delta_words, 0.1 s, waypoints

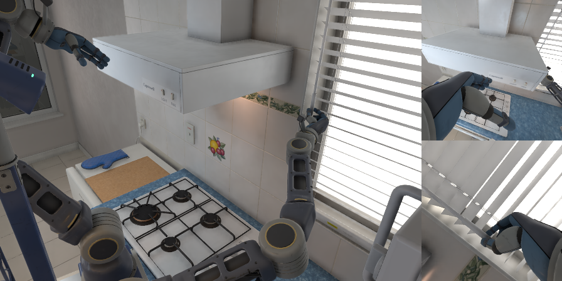R 352 393 962, -10 -26 96, 99 0 10, 0, tips 13 31 104, 14 50 105, 6 36 57, -9 34 51. L -295 183 772, 71 65 -27, -21 -17 -96, 81, tips 13 10 103, 18 -89 104, 3 -89 105, -11 -90 102. Camera 1041, 0 47 88, 100 -1 0

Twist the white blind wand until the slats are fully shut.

R left 1 up 1 away 1 cw 15t503526487i505473486m500500497r500500498 L away 1 tipaway 0
